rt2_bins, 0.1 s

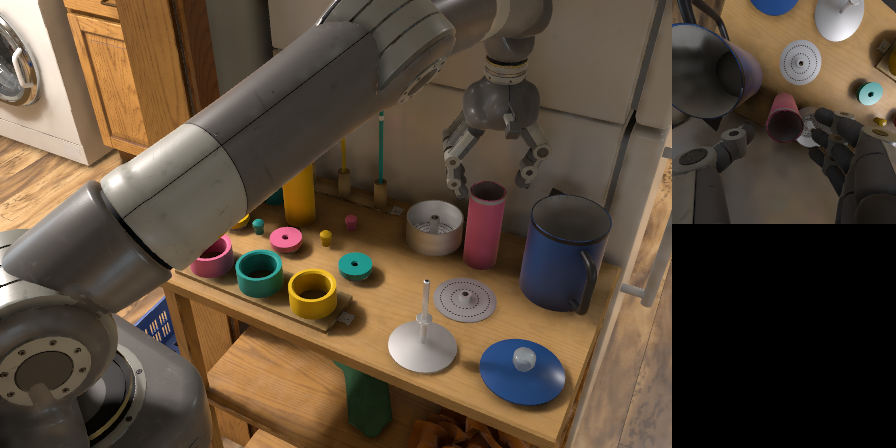R 778 -80 181, -1 0 -100, -55 83 0, 77, tips 0 -51 176, 30 48 178, 0 48 178, -30 48 178. Base. Camera -95 -447 823, 61 48 -62, 60 -80 -3

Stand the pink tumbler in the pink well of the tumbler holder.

0 128 128 128 128 128 128 128 128 128 128 128 128 128 128 128 128 128 128 128 128 128 128
